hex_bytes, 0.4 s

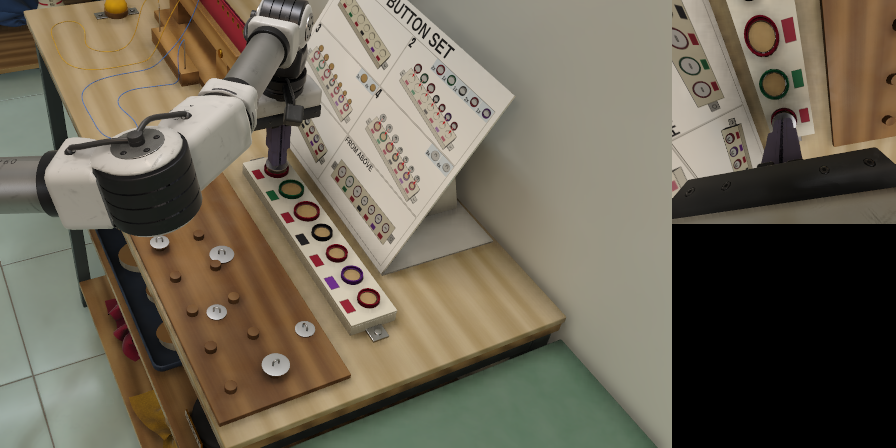R -19 725 951, 1 100 1, -89 1 -46, 1. Camera 774, 7 67 74, 100 -10 0

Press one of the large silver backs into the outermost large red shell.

8038028C8800800800FFF
